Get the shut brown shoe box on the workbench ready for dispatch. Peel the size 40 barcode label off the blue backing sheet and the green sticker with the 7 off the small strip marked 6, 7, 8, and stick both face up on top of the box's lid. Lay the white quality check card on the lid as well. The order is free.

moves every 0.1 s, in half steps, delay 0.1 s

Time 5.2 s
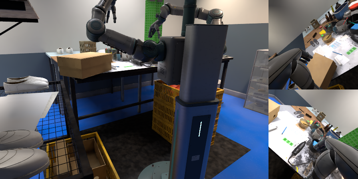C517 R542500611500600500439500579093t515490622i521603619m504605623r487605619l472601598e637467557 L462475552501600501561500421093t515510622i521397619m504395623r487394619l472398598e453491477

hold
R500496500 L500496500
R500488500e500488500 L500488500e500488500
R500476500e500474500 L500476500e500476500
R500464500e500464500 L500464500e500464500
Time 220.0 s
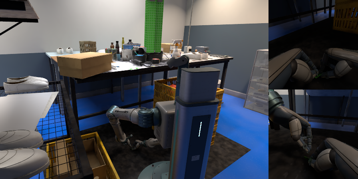C517 R502758589439578489458479589000t516543623i517552620m507534572r492528564l483531556e602679536 L496750591546589503519494402000t517457622i517445620m506465581r492470571l483469563e467631526

L493482503
L496488502
hold
Rt503520491m500499498
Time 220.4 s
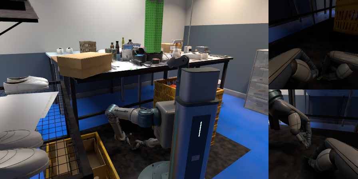C517 R502758589439578489458479589000t516543623i517552620m507534572r492528564l483531556e602679536 L494746591546589503519494402000t517457622i517445620m506465581r492470571l483469563e465629525

hold
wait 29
R507490497 L502482494
R516482494t503518492i502486495 L505462486
R527478492506496499500t503517492i502488495 L513448475501500506500
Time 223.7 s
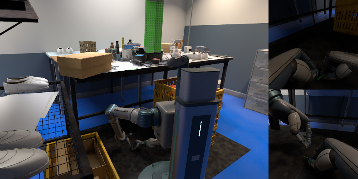C517 R502757589439578489458479589000t516543623i517552620m507534572r492528564l483531556e603680534 L495745591546589503519494402000t517457622i517445620m506465581r492470571l483469563e465627525

R534476490515492496500t503516493i502489496 L521444463501500513500
R538474488522490493500m500499498 L524442456498500520500
R542474486526488494500i502490496 L523442450495498528500
R545476485526486494500t503515493 L523444447495498531500
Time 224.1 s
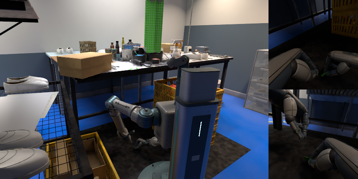C517 R510751587442581496452470583000t516543623i517552620m507534572r492528564l483531556e617686525 L499732582535594504521496402000t517457622i517445620m506465581r492470571l483469563e472604532

R548476485527486492500t503515494 L522440445497498532500
R546474484527486492500t502514494 L524440446497498532500
R549474483526486494500e559500476 L525444447495498531500
R549474483526486494500 L521456456496498527500
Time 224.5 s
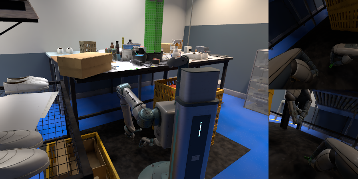C517 R520747584446584506443458571000t516543623i518553620m507533572r492528564l483531556e627687521 L502720572515599502523499403000t517457622i517445620m506465581r492470571l483469563e488589539

R548476485526488494500 L516468467496500519500
R538480488523490495500 L510484483499500509500
R527486490515492496500
R515494496507496497500
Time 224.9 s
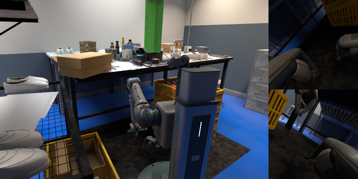C517 R531741581449584519435448555000t516543623i518553620m507533572r492528564l483531556e641685517 L505713564500600501525501403000t517457622i517445620m506465581r492470571l483469563e503581541

R504498498503498500500
R500500500 L500500500
hold
hold
